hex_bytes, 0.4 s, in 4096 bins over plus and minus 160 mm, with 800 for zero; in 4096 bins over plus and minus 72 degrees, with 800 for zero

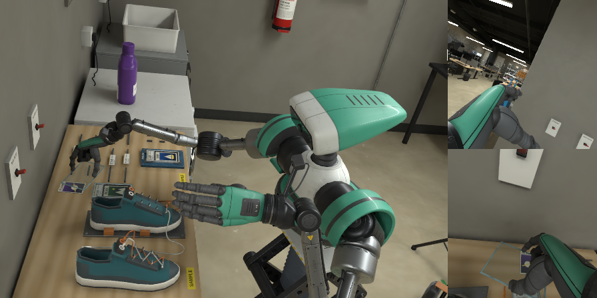R -344 934 1259, -9 94 -32, -97 -1 26, 44, tips 16 6 125, 16 86 126, 7 45 63, -10 43 56, -22 42 51. L 29 553 730, -78 28 56, 62 39 68, 96, tips 15 12 123, 21 -106 124, 4 -106 125, -13 -107 122, -28 -104 102. Base. Camera 1062, 8 53 85, 99 -15 0

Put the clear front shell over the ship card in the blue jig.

39E79A65376F7F79B8B3D800800800800800800800800800800800800800800800800800800800800800000800800800800800800800800800800800800800800800800800800
